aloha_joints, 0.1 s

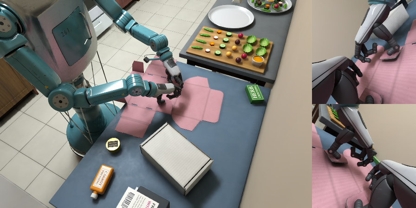R joints 38 10 -36 75 30 -45 -5, 599 -45 26, 21 15 -97, 80 55 26, 33, tips 15 14 110, 16 79 110, 6 44 74. L joints 38 10 -36 75 30 -45 -5, 599 41 26, 21 -15 -97, -79 56 -26, 33, tips 15 -14 109, 16 -80 110, 6 -44 74. Torso joints 325. Base. Camera 783 -652 790, -25 57 -78, 94 33 -5
[0.670, 0.173, -0.633, 1.307, 0.523, -0.778, -0.094, 0.34, 0.015, -0.014, 0.109, 0.016, -0.080, 0.110, 0.006, -0.044, 0.074, 0.668, 0.179, -0.630, 1.312, 0.522, -0.779, -0.084, 0.34, 0.015, 0.014, 0.110, 0.016, 0.079, 0.110, 0.006, 0.044, 0.074, 0.325, 0.000, 0.000, 0.000]

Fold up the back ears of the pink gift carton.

[0.642, 0.152, -0.617, 1.304, 0.443, -0.747, -0.042, 0.35, 0.015, -0.014, 0.110, 0.016, -0.080, 0.110, 0.006, -0.044, 0.075, 0.641, 0.158, -0.616, 1.303, 0.445, -0.742, -0.035, 0.35, 0.015, 0.013, 0.110, 0.015, 0.080, 0.110, 0.006, 0.043, 0.074, 0.325, 0.000, 0.000, 0.000]
